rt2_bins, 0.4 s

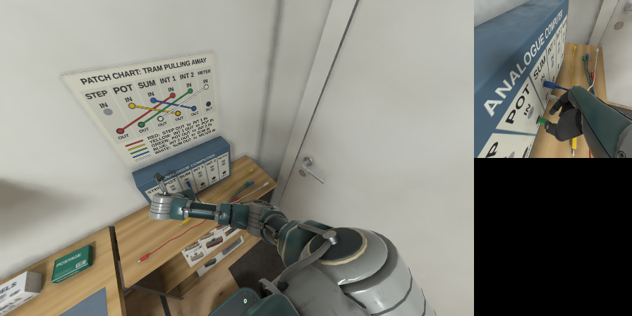R 559 -20 91, 53 24 -81, 5 -97 -25, 6, tips 15 32 124, 15 62 125, 7 44 74, -10 40 66, -21 39 59. Base. Camera 105 -28 735, 59 -38 -71, -54 -84 0

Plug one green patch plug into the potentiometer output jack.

0 121 133 108 128 128 128 239 128 128 128 128 128 128 128 128 128 128 128 128 128 128 128 128 128 128
